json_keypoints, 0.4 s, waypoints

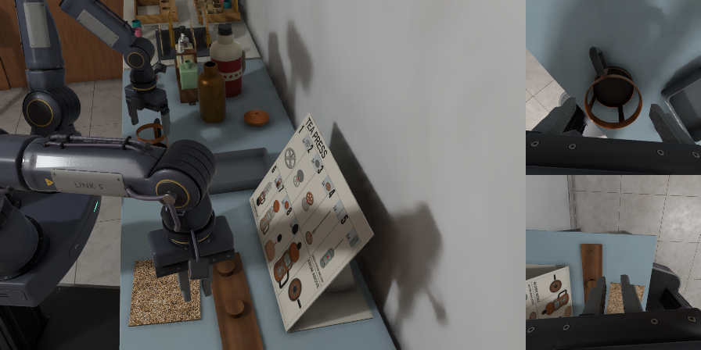R 536 -402 299, 0 0 -100, -92 -39 0, 20. L 274 315 111, 0 0 -100, 90 -43 0, 104. Base. Camera 657 -877 912, -4 78 -63, 100 6 1
{"right": {"points": [536.9, -401.7, 419.1, 555.0, -394.1, 299.1, 517.8, -409.6, 299.2]}, "left": {"points": [274.7, 315.6, 231.1, 330.4, 288.6, 111.0, 218.4, 341.9, 111.1]}, "base": [0.0, 0.0, 0.000]}

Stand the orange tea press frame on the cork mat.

{"right": {"points": [536.8, -401.6, 419.2, 554.8, -394.0, 299.1, 517.7, -409.5, 299.3]}, "left": {"points": [274.5, 315.6, 205.1, 330.3, 288.6, 85.1, 218.4, 341.9, 85.1]}}
